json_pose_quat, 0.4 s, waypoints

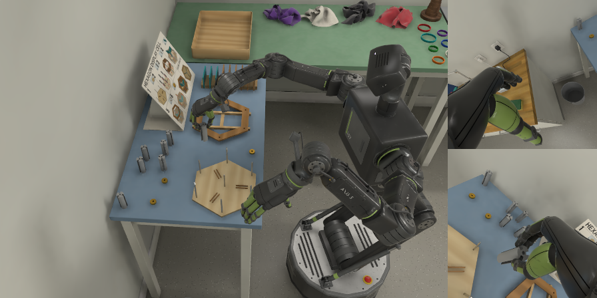R 635 -217 1074, 1 -1 -100, 99 -13 2, 20, tips 16 28 124, 24 63 125, 6 63 126, -9 40 59, -21 40 53. L 523 340 1288, -1 0 -100, -100 0 1, 96, tips 15 12 123, 21 -106 124, 4 -106 125, -13 -107 122, -28 -104 102. Base. Camera 712 924 2207, -9 -66 -75, -99 17 -3
{"right": {"position": [0.635, -0.217, 1.074], "rotation": [0.008, 0.752, 0.659, 0.003], "gripper": 0.020, "thumb": [0.016, 0.028, 0.124], "index": [0.024, 0.063, 0.125], "middle": [0.006, 0.063, 0.126], "ring": [-0.009, 0.040, 0.059], "little": [-0.021, 0.040, 0.053]}, "left": {"position": [0.523, 0.340, 1.288], "rotation": [0.001, 0.707, -0.708, -0.004], "gripper": 0.096, "thumb": [0.015, 0.012, 0.123], "index": [0.021, -0.106, 0.124], "middle": [0.004, -0.106, 0.125], "ring": [-0.013, -0.107, 0.122], "little": [-0.028, -0.104, 0.102]}, "base": [0.000, 0.000, 0.000]}

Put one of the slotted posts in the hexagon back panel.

{"right": {"position": [0.553, -0.162, 1.073], "rotation": [0.002, 0.691, 0.723, 0.000], "gripper": 0.005, "thumb": [0.016, 0.041, 0.121], "index": [0.023, 0.057, 0.123], "middle": [0.006, 0.055, 0.122], "ring": [-0.009, 0.041, 0.057], "little": [-0.021, 0.041, 0.052]}, "left": {"position": [0.524, 0.340, 1.287], "rotation": [0.001, 0.707, -0.707, -0.005]}}
